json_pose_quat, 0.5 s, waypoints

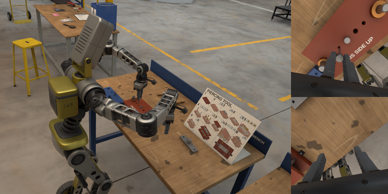R 374 -358 189, 0 0 -100, -50 -86 0, 64. L 437 9 164, 0 0 -100, -87 -50 0, 16. Base. Camera -392 -1165 1032, 51 69 -51, 83 -55 10
{"right": {"position": [0.374, -0.358, 0.189], "rotation": [0.001, -0.965, 0.261, 0.000], "gripper": 0.064}, "left": {"position": [0.437, 0.009, 0.164], "rotation": [0.000, -0.865, 0.501, 0.001], "gripper": 0.016}, "base": [0.000, 0.000, 0.000]}

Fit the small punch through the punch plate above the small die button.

{"left": {"position": [0.438, 0.011, 0.156], "rotation": [0.000, -0.865, 0.501, -0.001], "gripper": 0.000}}
